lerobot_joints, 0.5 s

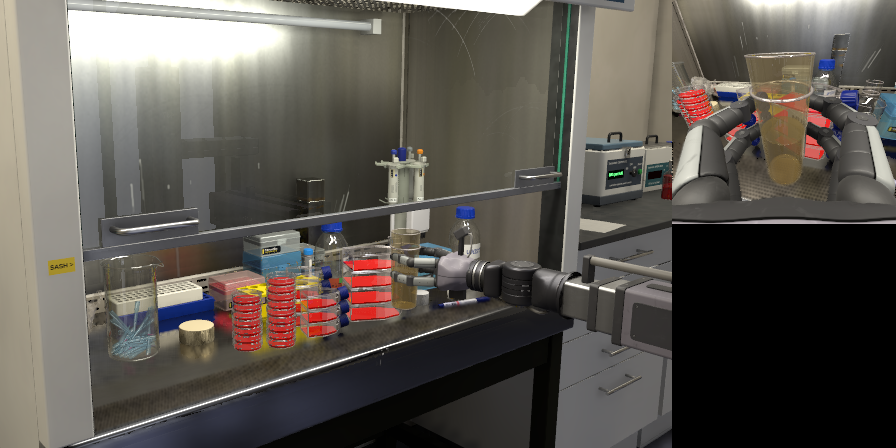R joints 0 28 35 89 -13 1, 833 61 942, 97 23 0, 23 -97 0, 48, tips 18 -33 146, 18 31 146, -18 31 146, -18 -32 146. Torso joints 613. Camera -147 1070 1296, 75 -63 -19, -64 -77 1
{"j1.pos": -0.5, "j2.pos": 28.2, "j3.pos": 35.0, "j4.pos": 89.1, "j5.pos": -12.8, "j6.pos": 1.0, "grip.pos": 38, "thumb_x.pos": 18.4, "thumb_y.pos": -32.5, "thumb_z.pos": 146.4, "index_x.pos": 18.4, "index_y.pos": 31.1, "index_z.pos": 146.2, "middle_x.pos": -18.4, "middle_y.pos": 30.6, "middle_z.pos": 146.4, "ring_x.pos": -18.4, "ring_y.pos": -31.7, "ring_z.pos": 146.3, "t1.pos": 613.2}

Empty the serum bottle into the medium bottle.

{"j1.pos": 9.0, "j2.pos": 29.6, "j3.pos": 36.2, "j4.pos": 87.3, "j5.pos": -13.8, "j6.pos": 0.7, "grip.pos": 26, "thumb_x.pos": 18.4, "thumb_y.pos": -17.6, "thumb_z.pos": 142.8, "index_x.pos": 18.4, "index_y.pos": 8.6, "index_z.pos": 139.7, "middle_x.pos": -18.4, "middle_y.pos": 8.0, "middle_z.pos": 140.0, "ring_x.pos": -18.4, "ring_y.pos": -8.7, "ring_z.pos": 139.8, "t1.pos": 616.3}
